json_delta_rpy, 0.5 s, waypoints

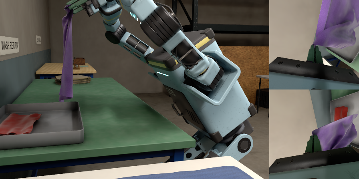R 606 -60 478, 86 10 -50, -50 0 -87, 2. L 598 151 482, 86 -8 -50, -50 -1 -87, 3. Base. Camera 598 1191 339, -23 -96 -17, -97 23 1

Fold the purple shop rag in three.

{"right": {"position": {"x": -0.1, "y": -0.1, "z": 0.1}, "grip": 0.01}, "left": {"position": {"x": -0.3, "y": 0.0, "z": 0.2}}, "base": {"forward": -0.1, "left": 0.0, "turn_left": 0.0}}
